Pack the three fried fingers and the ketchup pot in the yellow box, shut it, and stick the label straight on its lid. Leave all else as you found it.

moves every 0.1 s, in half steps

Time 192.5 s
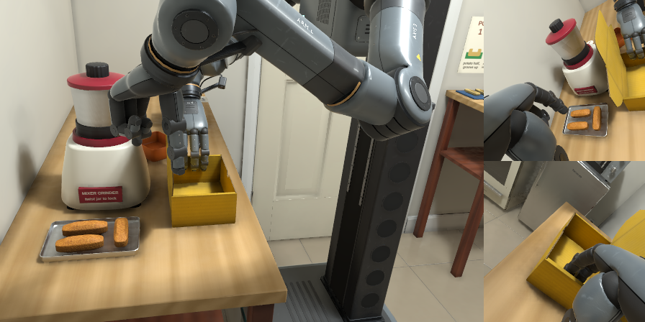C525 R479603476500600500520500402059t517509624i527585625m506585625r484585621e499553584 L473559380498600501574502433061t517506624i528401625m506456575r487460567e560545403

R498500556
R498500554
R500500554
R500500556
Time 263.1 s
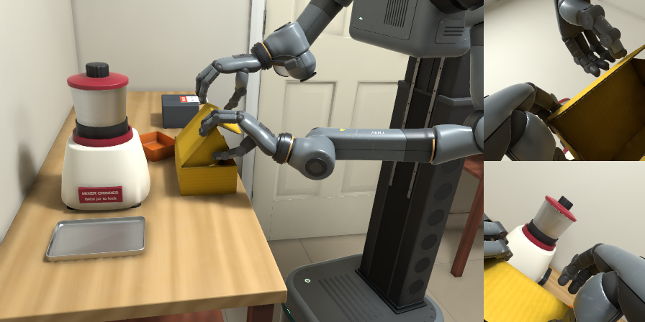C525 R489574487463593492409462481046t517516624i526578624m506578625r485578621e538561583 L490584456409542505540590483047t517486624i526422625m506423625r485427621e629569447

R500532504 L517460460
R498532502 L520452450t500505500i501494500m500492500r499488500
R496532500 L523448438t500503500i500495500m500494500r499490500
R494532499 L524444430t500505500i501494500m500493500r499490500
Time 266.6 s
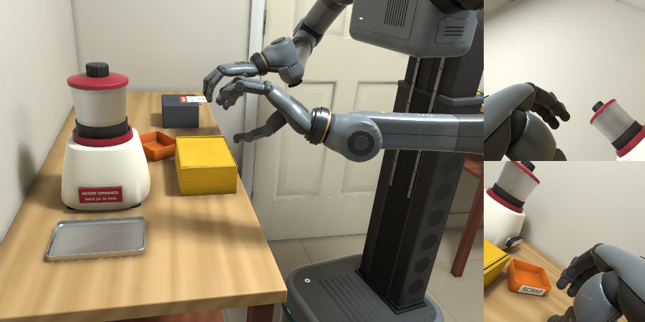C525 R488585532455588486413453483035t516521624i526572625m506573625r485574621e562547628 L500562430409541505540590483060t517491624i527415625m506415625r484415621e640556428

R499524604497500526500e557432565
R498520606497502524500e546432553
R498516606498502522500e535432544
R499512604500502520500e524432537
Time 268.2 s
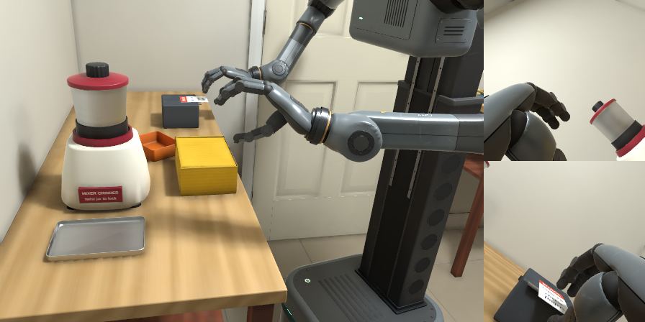C525 R480593574430570486431429486035t516521624i526572625m506573625r485574621e573525643 L500562430409541505540590483060t517491624i527415625m506415625r484415621e641556428

R470508495
R476502495
R486500496
hold
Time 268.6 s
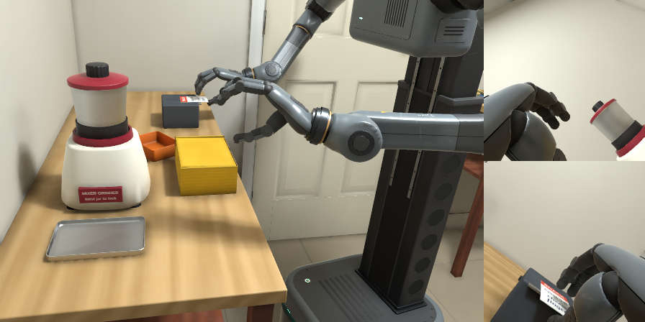C525 R476594573431571486431429486035t516521624i526572625m506573625r485574621e571528642 L500562430409541505540590483060t517491624i527415625m506415625r484415621e641556428

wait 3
Rt501504500i500496500m500497500r500497500
Rt501506500i499494500m500495500r500495500
Ri499494500m500495500r500495500
Rt500505500i499494500m500495500r500495500
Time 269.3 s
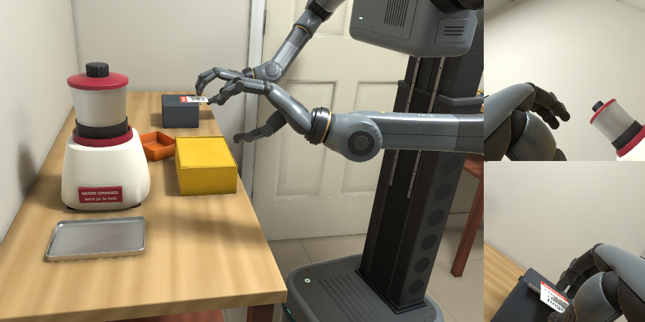C525 R476594573431571486431429486027t517525624i525568625m506569625r485570621e571528642 L500562430409541505540590483060t517491624i527415625m506415625r484415621e641556428

Rt500504500i499494500m500495500r500495500
Rt500504500i499493500m500495500r500495500
Rt500504500i499493500m500495500r500495500
Rt500504500i499493500m500495500r500495500
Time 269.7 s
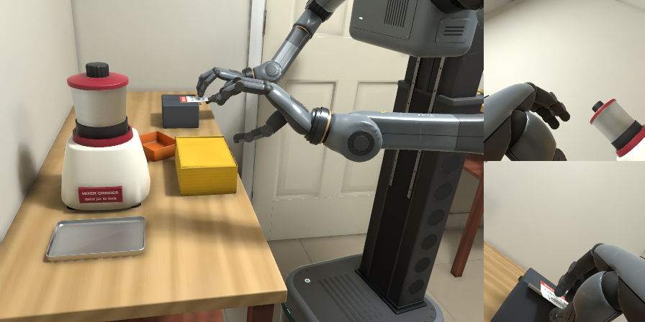C525 R476594573431571486431429486016t517530624i525561625m506563625r486564621e571528642 L500562430409541505540590483060t517491624i527415625m506415625r484415621e641556428

Rt500505500i499493499m500495500r500495500
Rt500505500i499494499m500495500r500495500
Rt500505500m500495500r500495500
Rt500505500i500499500m500495500r500495500
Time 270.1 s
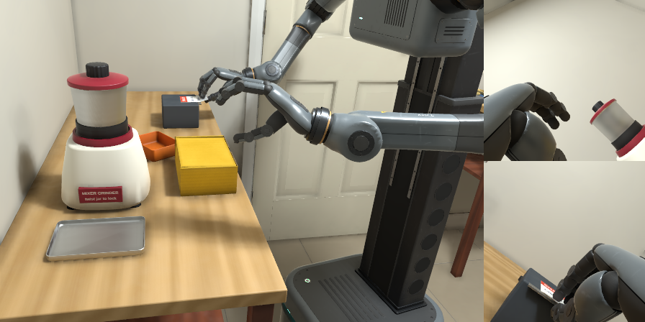C525 R476594573431571486431429486003t517535624i524553625m506557625r486557621e571528642 L500562430409541505540590483060t517491624i527415625m506415625r484415621e641556428

Rt500506500m500494500r500495500
Rt500506500r500496500
Rt500504499i500496499m500499499r501493500
Rt501508497i499494498m500498498
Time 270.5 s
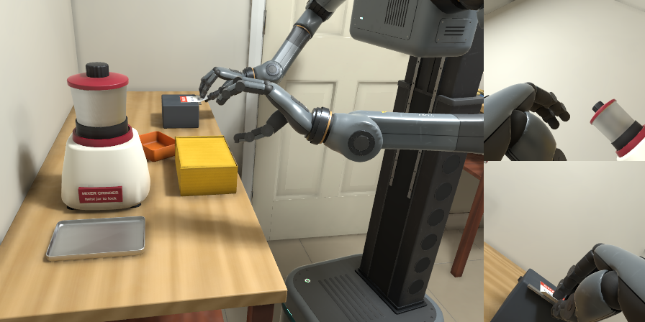C525 R476594573430570486431429486000t517537625i524554625m506554626r487552622e571528642 L500562430409541505540590483060t517491624i527415625m506415625r484415621e640556428

R496500502t501511495i499492497m500497497r500497499
R494490499t501512495r500497499
R490480499t501512496i499493498m500496499
R486472498r500497499
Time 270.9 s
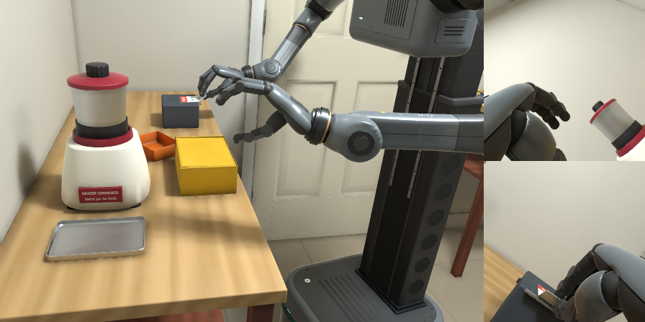C525 R475591573431571486431429486000t517539623i524552625m506553624r487549621e571527642 L500562430409541505540590483060t517491624i527415625m506415625r484415621e641556428

R484468498m500497499r500498499
R484468498i499493497r500498499e489482505
R484466496r500499500e487480505
R486462496
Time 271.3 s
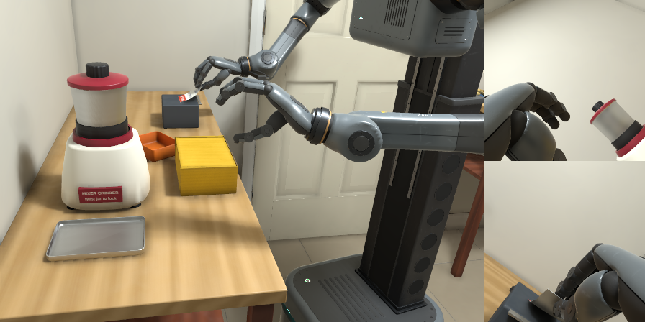C525 R472584572431571486431429486000t517540623i524551625m506553625r487547620e569523643 L500562430409541505540590483060t517491624i527415625m506415625r484415621e641556428

R488456497
R495446493
R502438486
R506446462e488486501
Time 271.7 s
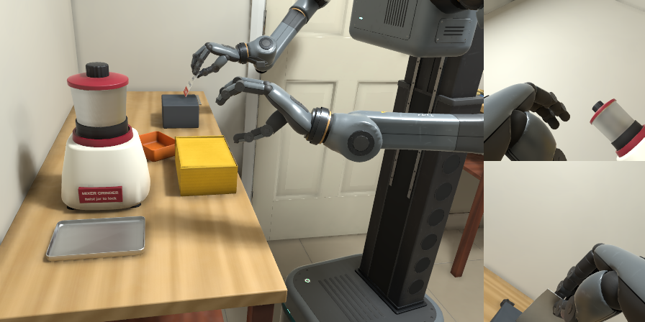C525 R470573571431571486431429486000t517540623i524551625m506553625r487547621e568516645 L500562430409541505540590483060t517491624i527415625m506415625r484415621e641556428

R507460432e479524490
R508470404502502500500e471566475
R513476383e464594458
R514480371e456608439
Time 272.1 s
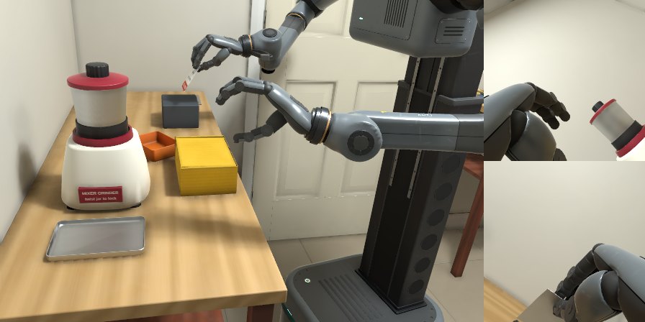C525 R472566552431571487430430487000t517540623i524551625m506553625r487547621e562528640 L500562430409541505540590483060t517491624i527415625m506415625r484415621e641556428

R514486369e452608422
R516494369502498498500e452604406
R516504371e455590394
R516512369500498498500e458578385
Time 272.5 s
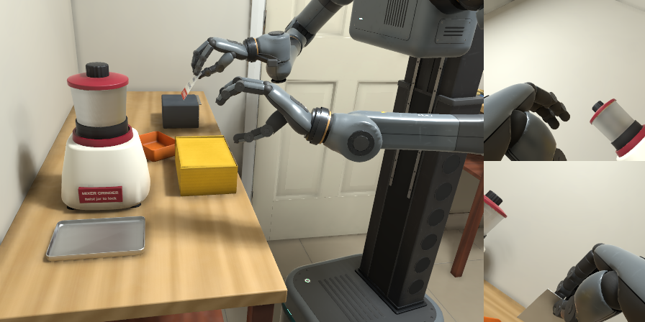C525 R476565523431572488430430486000t517540623i524551625m506553625r487547621e551551620 L500562430409541505540590483060t517491624i527415625m506415625r484415621e641556428

R516518369e465564381
R518522371498498498500e473550380
R518524371498498496500e479538381
R517524379e484524388
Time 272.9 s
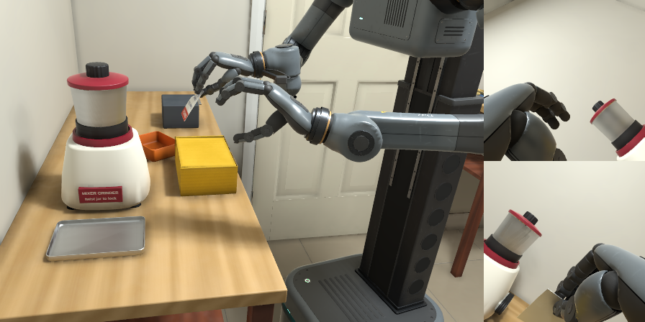C525 R480569495433573487429431486000t517540623i524551625m506553625r487547621e545562593 L500562430409541505540590483060t517491624i527415625m506415625r484415621e641556428

R518524389e489516396
R515518417e494508423
R510512447
R505504474498498498500t503510497m500496498r500499500
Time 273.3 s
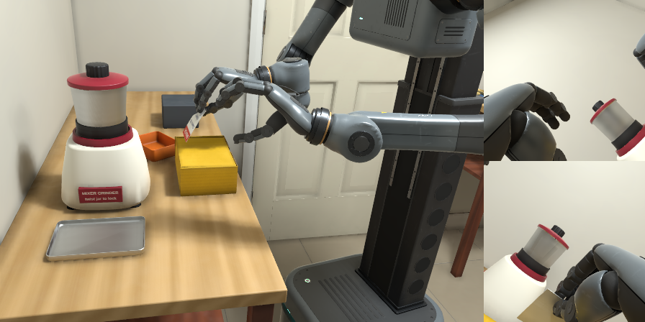C525 R483573476433573487428432486000t517540623i524551625m506553625r487547621e544565575 L500562429409541505540590483060t517491624i527415625m506415625r484415621e641556428

hold
hold
hold
hold
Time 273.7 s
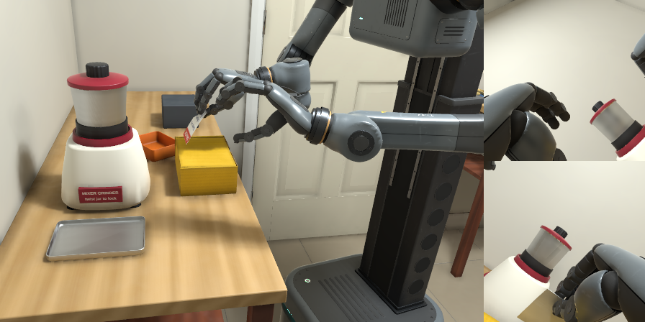C525 R483573475434574486428432486000t517540623i524552625m506553625r488546621e544565575 L500562430409541505540590483060t517491624i527415625m506415625r484415621e641556428

hold
R506518503500504502500
R512532503498508504500
R510534501498506504500
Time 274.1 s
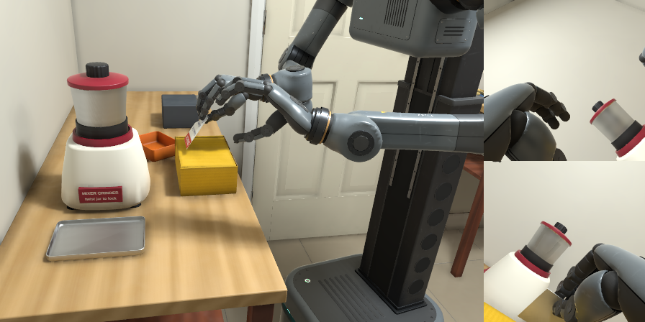C525 R484578476432572488429431489000t517540623i524552625m506553625r488546621e545565574 L500562430409541505540590483060t517491624i527415625m506415625r484415621e641556428

R506528501500502500500
R506520501501500492500
R508514503504500484500
R510512503504500478500
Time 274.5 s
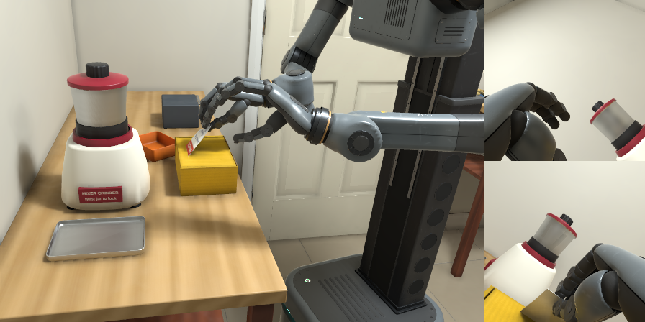C525 R486582476438577489424437488000t517540623i524552625m506553625r488546621e547566574 L500562430409541505540590483060t517491624i527415625m506415625r484415621e641556428

R510514503505500472500
R510514501507500471500
R506514501507500471500e504500486
R504516500507500471500e498498486
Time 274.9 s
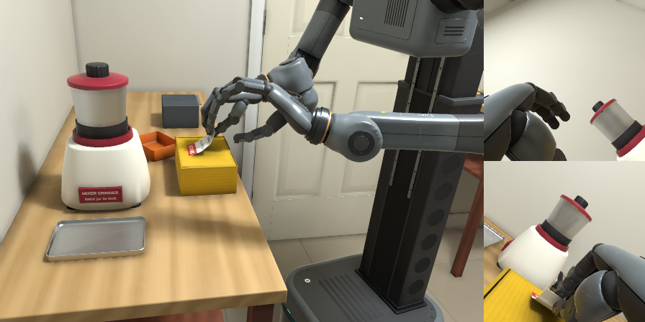C525 R488586476456589493412455485000t517540623i524552625m506553625r488546621e549567572 L500562430409541505540590483060t517491624i527415625m506415625r484415621e641556428

R500514500505502470500e487494487
R500512500505500470500e477490487
R498512500507500471500e479490488
R496512500507500471500e477488485
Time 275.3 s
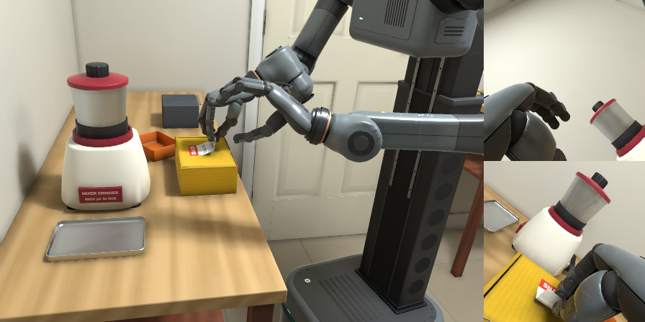C525 R489589476477597498404477484000t517540623i524552625m506553625r488546621e546566569 L500562430409541505540590483060t517491624i527415625m506415625r484415621e641556428

R496512500505500470500e473484487
R496512502505500470500e477486487
R498512502505500470500e477486487
R500512500503500472500t501509497e475484491
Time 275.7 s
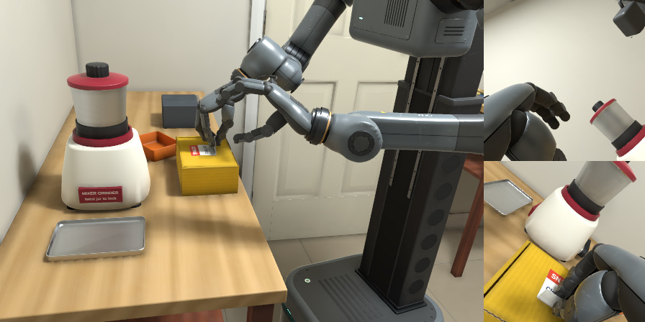C525 R489592477499600501401499483000t517540623i524552625m506553624r488546621e541563566 L500562430409541505540590483060t517491624i527415625m506415625r484415621e641556428

R498512500503500474500e479486490
R498514500502500478500e485490490
R500518500502500484500e487492494
R500518500503500490500
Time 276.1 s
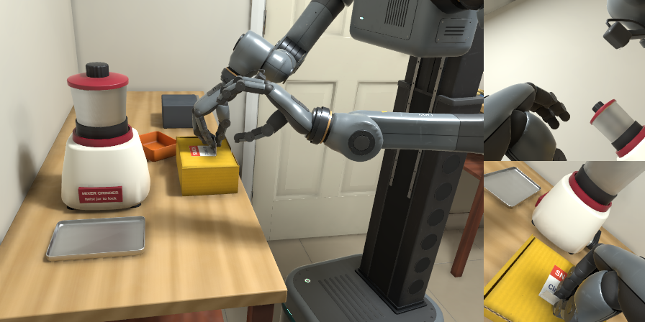C525 R489593476512599502402512483000t517539623i524551625m506552624r488546621e536560564 L500562430409541505540590483060t517491624i527415625m506415625r484415621e641556428

hold
hold
R502516502
Rt502508498i500495498m500498499
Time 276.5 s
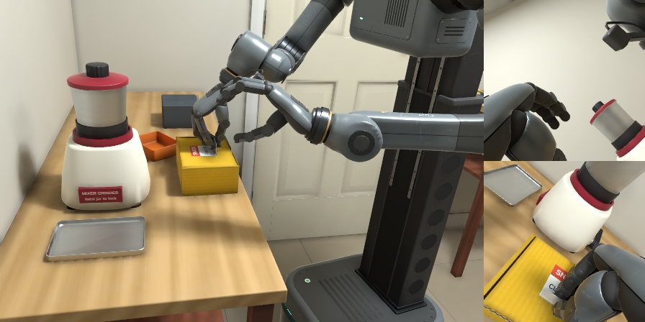C525 R489593476513599503402514483000t517539623i524551625m506552624r488546621e536559564 L500562430409541505540590483060t517491624i527415625m506415625r484415621e640556428

R502514502t501503500i500498500m500499500
R504512502t500499500i500501500m500501500r500501500
R504510504t500499500i500501500m500502500r500502500
R504506504500500500500t500498500i500505501m500502500r500503500
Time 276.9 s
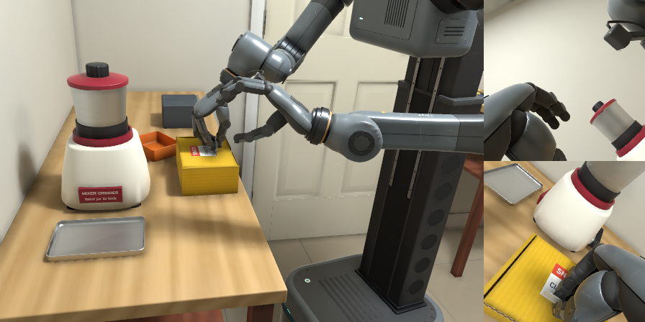C525 R489594477514599503402514483000t517539623i524553625m506554624r487547621e536559564 L500562430409541505540590483060t517491624i527415625m506415625r484415621e641556428

R504504504500498500500t500497500i500503500m500503500r500503500
Rt500492500i501507499m500506500r499507500
R502500502500496500500t499485500i501510499m500512500r499515501
Rt499477500i502516500m500512500r498519501
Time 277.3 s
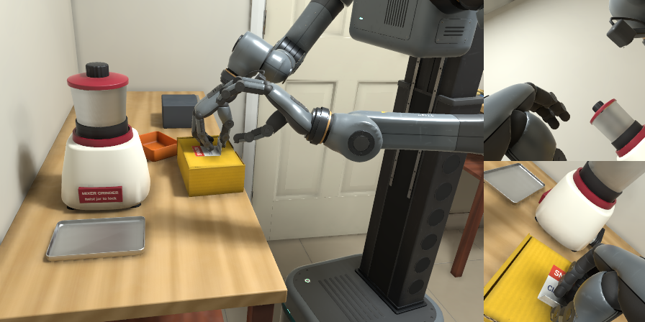C525 R490594477514599503403514481017t517529623i525562625m506563624r486558621e536560565 L500562430409541505540590483060t517491624i527415625m506415625r484415621e641556428

R500500500500496502500t500475498i501516500m500513500r498520500
Rt500480498m500510501
Rt501486498i501508500r499508500
Rt501493500i500502500m500500501r500501500
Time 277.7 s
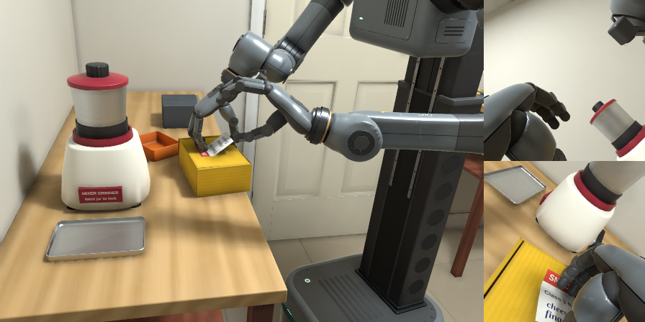C525 R490594477513599503403513480050t516508622i526574624m506574625r485575621e536560566 L500562430409541505540590483060t517491624i527415625m506415625r484415621e641556428

R500502500500500498500t501505501i500497500m500497499r501494500
Rt501512501m500499499r500501500
R500502500t501515501i500496500
R500502500500500500500t500510500
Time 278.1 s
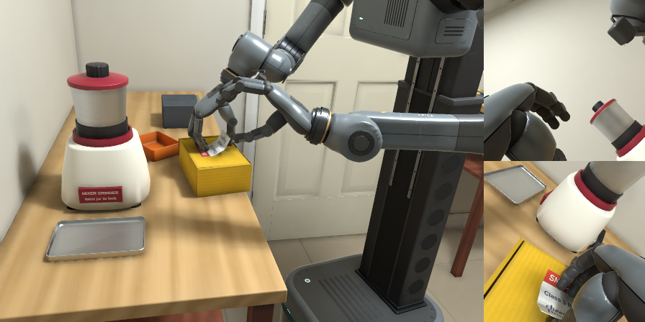C525 R490594477514599503403514480037t518518623i526570624m506572624r485575621e536560566 L500562430409541505540590483060t517491624i527415625m506415625r484415621e641556428

R500504500t500501500i500503500m500504500r500505500
R502506500t499491501i501512501m500511501r499509500
R504506500t499485501i502518501m500515501r499512500
R506506503i502519501r499510500
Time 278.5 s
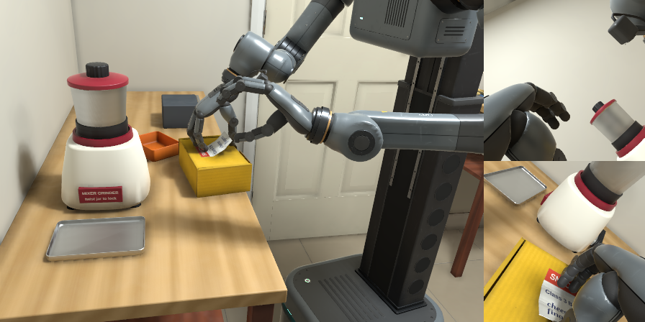C525 R490594477513599503403513479054t517510624i526578625m506582624r484585621e536560566 L500561430409541505540590483060t517491624i527415625m506415625r484415621e641556428

R506508503t500492500i502518500m500512501
R504510502i502516499m500510500
R504510502i501515499m500509500
R504510502i501513499
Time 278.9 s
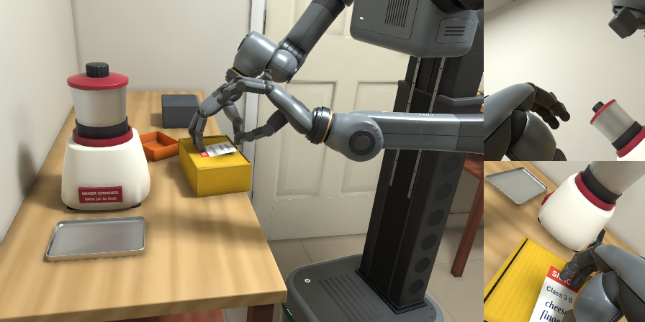C525 R492593477512599502403513479069t517504624i527590625m506590624r484589621e537561566 L501562430409541505540590483060t517491624i527415625m506415625r484415621e641556428

Ri501510499
hold
R498512502i501505499
Ri500503500m500502501
Ri500502500
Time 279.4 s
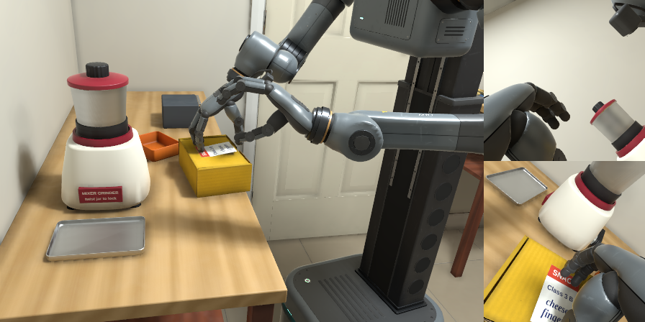C525 R493593477512599502403512479073t517504624i528594624m506592624r484589621e538561567 L500562430409541505540590483060t517491624i527415625m506415625r484415621e641556428

Ri500501500m500501501
R498510502t500501500i500499500m500499501r500498500
R498500502t500507499i499491500m500492500r501492500
R500492502t500510500i499487500m500488500r501488500
R510490505500492498500t500511500i499487500m500488500r501489500
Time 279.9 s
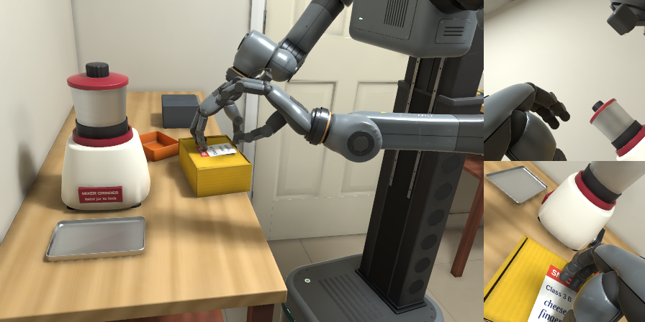C525 R492593478513599503403513479055t517511624i527584625m506583624r484580621e537561567 L500562430409541505540590483060t517491624i527415625m506415625r484415621e641556428

R519492506500484500500t501500500i500497500m500497500r500498500
R525500509500480498500t500504500i500499500m500501500r500499500
R523504509500482498500t500499500i500498500m500498500r500499500
R511510505500488500500t500504500i500495500m500495500
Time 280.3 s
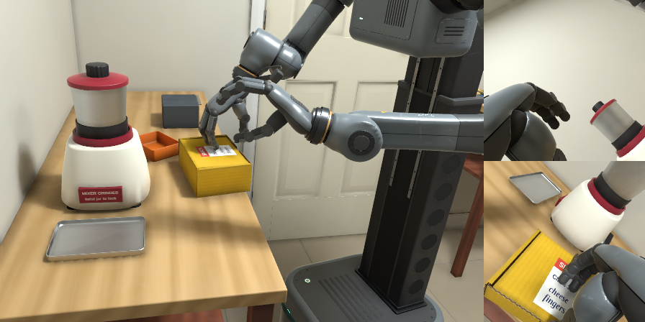C525 R497593479513599505407514466049t517514624i527580625m506580625r485577621e538561571 L500562430409541505540590483060t517491624i527415625m506415625r484415621e641556428

R504516502t500504500i500495500
R500512500t500502500i500499500m500500499
Rt500506499i500497500m500499500
R502496500t500510499i500495500m500498500
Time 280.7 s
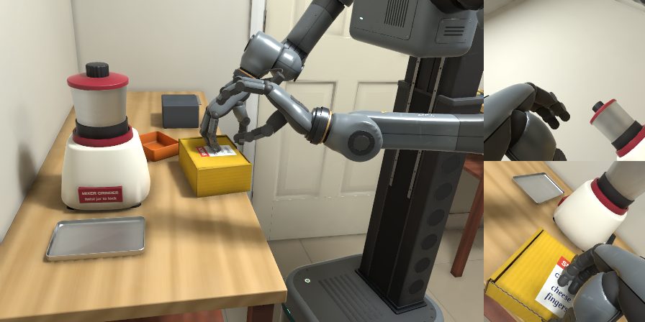C525 R497594479512599505407513465041t517519623i526576624m506577624r485576621e539562572 L500562430409541505540590483060t517491624i527415625m506415625r484415621e641556428

R500490500t500510499m500497500
R488490497497500506500t500497500i500500501m500499500
R481500494494500513500i500502500
R486510496t500493501e495496508
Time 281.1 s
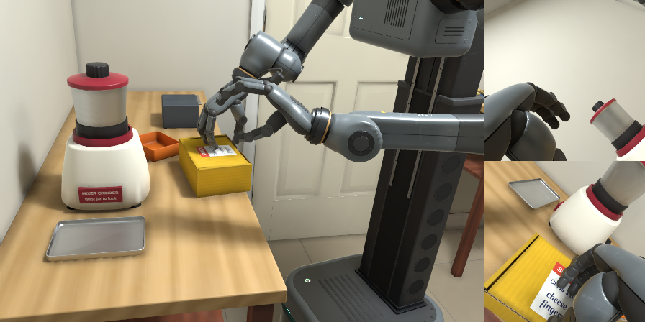C525 R495593479507600503407507465038t517520623i526574625m506575624r485576621e538562572 L500562430409541505540590483060t517491624i527415625m506415625r484415621e641556428

R496516500
R500512500498500504500 L500500500
R504506500497500508500
R504498500
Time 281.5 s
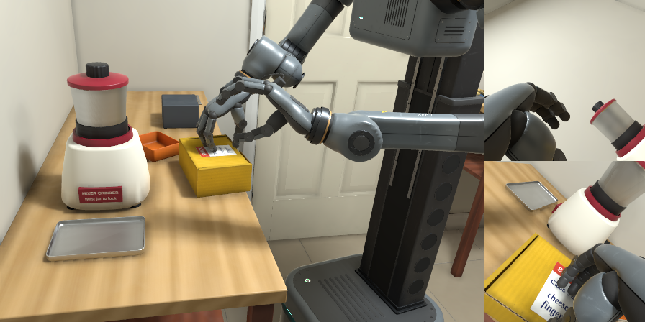C525 R495595479503600501406503465040t517518624i526575624m506575624r485576621e538562574 L500562430409541505540590483060t517491624i527415625m506415625r484415621e641555428

R500490500i500501501
R487490494500500502500
R477498491
R483508494500500502500
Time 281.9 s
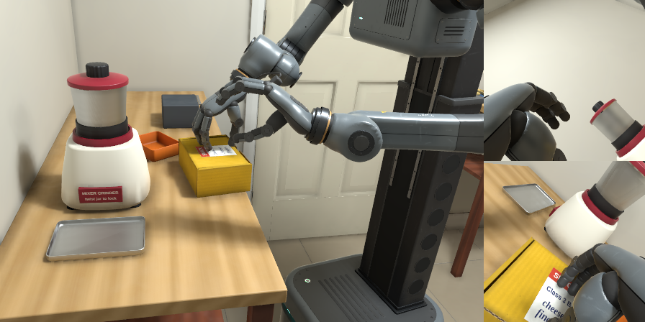C525 R491594477502600501406502465041t517518624i526576625m506575624r485576621e537561573 L500562430409541505540590483060t517491624i527415625m506415625r484415621e641556428

R496514498498500504500
R504512500495500511500
R508508503494500515500i500501500
R506498503497500512500
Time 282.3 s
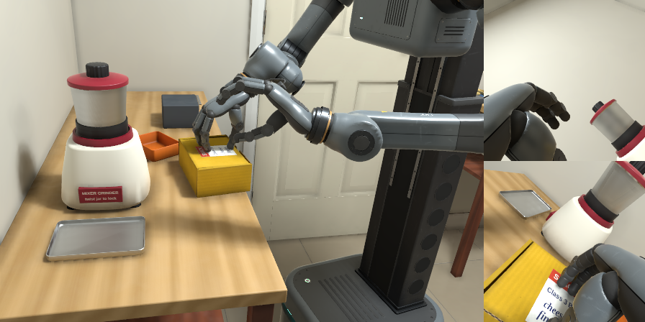C525 R492595477494600498406494465041t517518624i526576625m506575624r485576621e539562575 L500562430409541505540590483060t517491624i527415625m506415625r484415621e641555428

R500492500
R487492494
R477496491
R485506494
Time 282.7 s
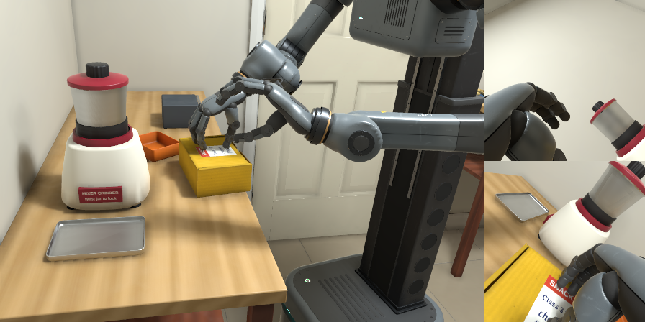C525 R489594476492600498407492465041t517518624i526576625m506575624r485576621e538561574 L500562430409541505540590483060t517491624i527415625m506415625r484415621e641556428

R494514499500500498500
R496512500503500490500
R494508499506500485500e487492487
R496506500503500492500e490494495
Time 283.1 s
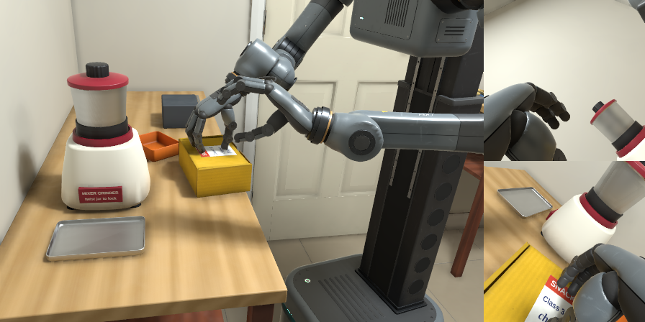C525 R488595476499600500406499465040t517518624i526574625m506575624r485576621e536560572 L500562430409541505540590483060t517491624i527415625m506415625r484415621e641556428

R502508502500500502500
R504508502500500504500
hold
Ri500501500
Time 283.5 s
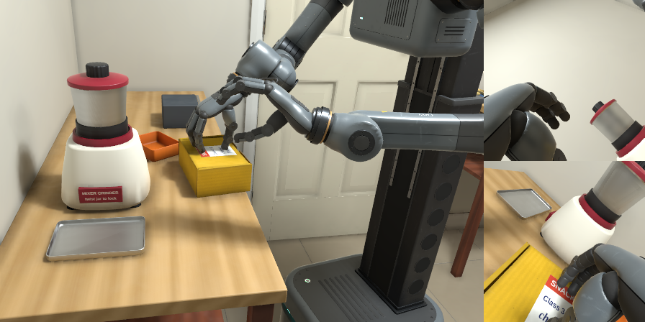C525 R488595476496600499406496465040t517518624i526575625m506575624r485576621e536560573 L500562430409541505540590483060t517491624i527415625m506415625r484415621e641556428

hold
hold
R494506499500504500500
R488506499500508500500
R482506496500512500500
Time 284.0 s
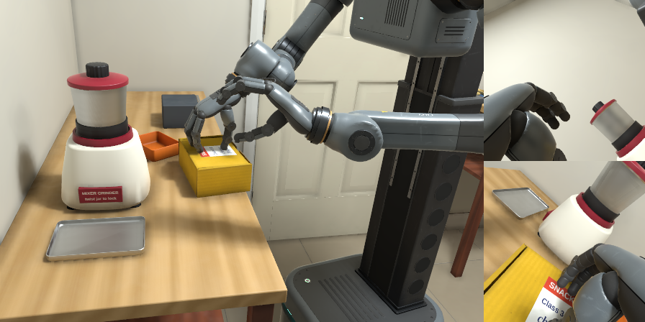C525 R487595476497600499405496468043t517516624i526575625m506575624r485576621e536560572 L500562430409541505540590483060t517491624i527415625m506415625r484415621e641556428

R479506494502514500500t500503499
R478506496502512500500
R482506496500510500500t501505499
R488504499500508500500i500501500
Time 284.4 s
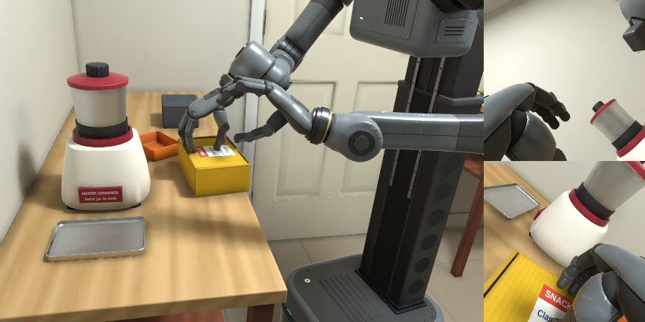C525 R483595474497600499403497475040t516518623i526573624m506575624r485576621e536560567 L500562430409541505540590483060t517491624i527415625m506415625r484415621e641556428

hold
Ri500503500
Rt500501501
R500502502t500498501i501506501m500503501r500502500
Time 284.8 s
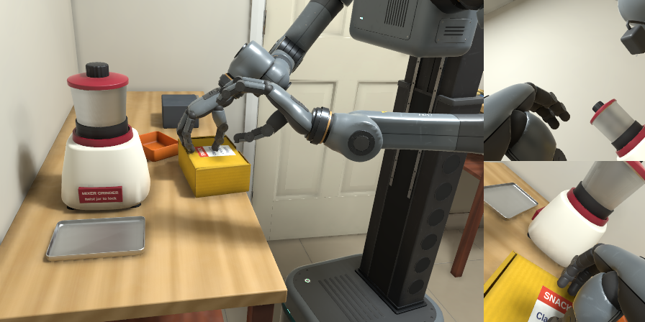C525 R483595474497600499403497477040t517519623i526576624m506575624r485576621e536559567 L500562430409541505540590483060t517491624i527415625m506415625r484415621e641556428

R500482502t500491501i501512501m500509501r499508500
R504458502t500482500i501514500m500514500r499513500
R517432506t500485500r499511500
R533418514t500492499e491496505
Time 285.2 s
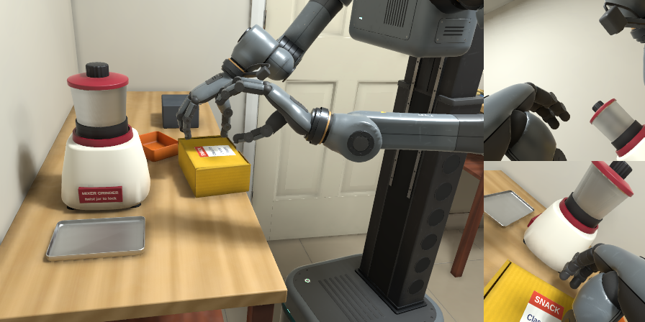C525 R485584475497600499403497477069t517504624i527590625m506589625r484589621e535559567 L500562430409541505540590483060t517491624i527415625m506415625r484415621e641556428

R546418519t500498500i500501500e495498508
R554424522m500501500
R546440519
R533460512
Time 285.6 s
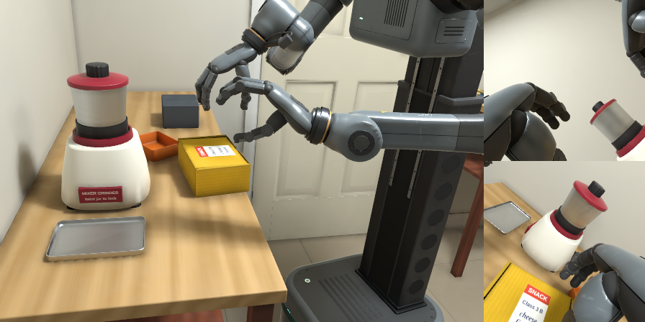C525 R495570480496600499403496477070t517503624i528590625m506590625r484589621e535559568 L500562430409541505540590483060t517491624i527415625m506415625r484415621e641556428

R517480506
hold
hold
R500500500
R500502502t500501500i500497500m500497500r500498500
